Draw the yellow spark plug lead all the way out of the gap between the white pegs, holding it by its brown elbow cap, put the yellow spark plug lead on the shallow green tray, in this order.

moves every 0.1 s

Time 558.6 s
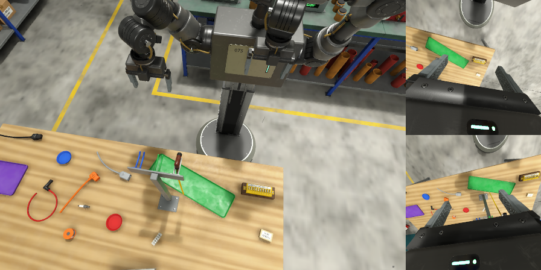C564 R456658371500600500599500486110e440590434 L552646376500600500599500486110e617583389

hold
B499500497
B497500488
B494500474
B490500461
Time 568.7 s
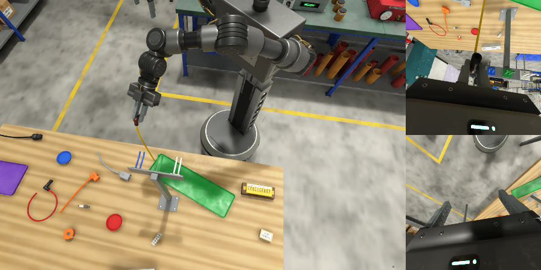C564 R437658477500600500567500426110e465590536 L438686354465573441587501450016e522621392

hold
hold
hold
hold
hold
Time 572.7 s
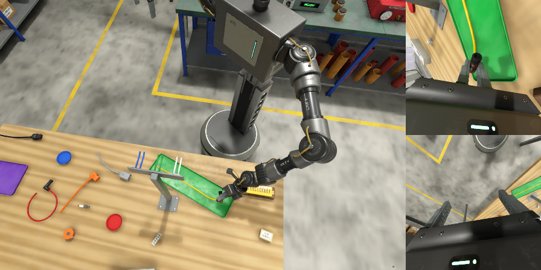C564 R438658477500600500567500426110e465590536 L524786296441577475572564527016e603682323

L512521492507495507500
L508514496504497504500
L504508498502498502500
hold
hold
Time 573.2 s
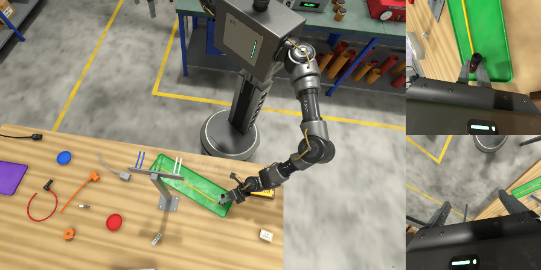C564 R437658477500600500567500426110e465590536 L526791295438575477567566534016e606688324

hold
hold
hold
L500500500500500500516
hold
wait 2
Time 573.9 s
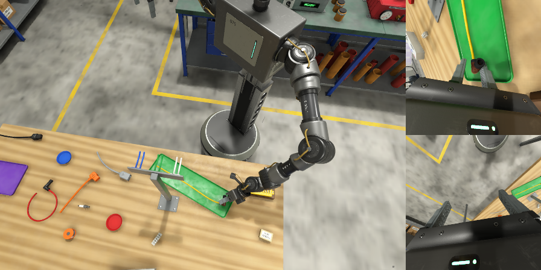C564 R437658477500600500567500426110e465590536 L526791294438575477567566534032e606688324

L501496501500500500512
L503491502
L506481504500500500540
L509471507500500500540
L511459510500500500540
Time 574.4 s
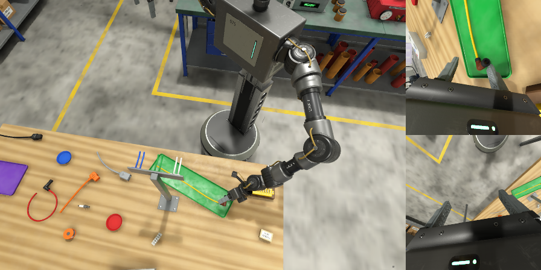C564 R437658477500600500567500426110e465590536 L528785295438575477567566534073e610684324

L510450513500500500537e537474504
L508450514
L505458512
L502472508
L500486504
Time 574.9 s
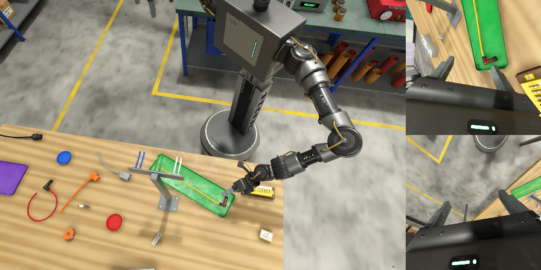C564 R438658477500600500567500426110e465590536 L532765301437574476567567533084e624673325

hold
hold
hold
hold
hold
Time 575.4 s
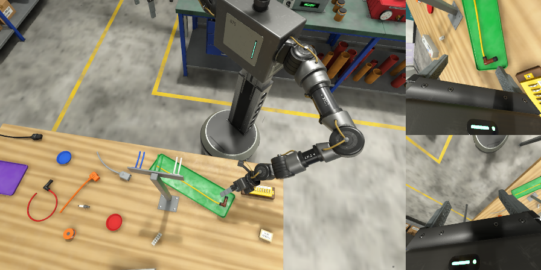C564 R438658477500600500567500426110e465590536 L532764301438575477567566534110e625673326

hold
hold
hold
hold
hold
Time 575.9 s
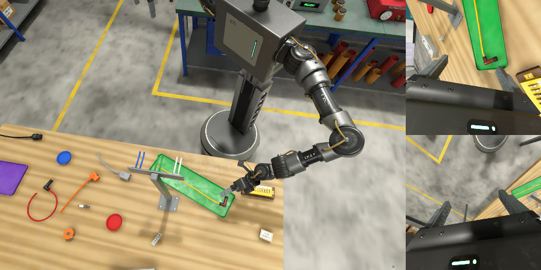C564 R437658477500600500567500426110e465590536 L532764301438575477567566534110e625673326

hold
hold
hold
hold
hold
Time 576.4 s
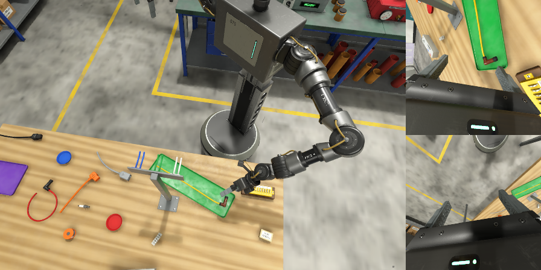C564 R438658477500600500567500426110e465590536 L532764301438575477567566534110e625673325

done
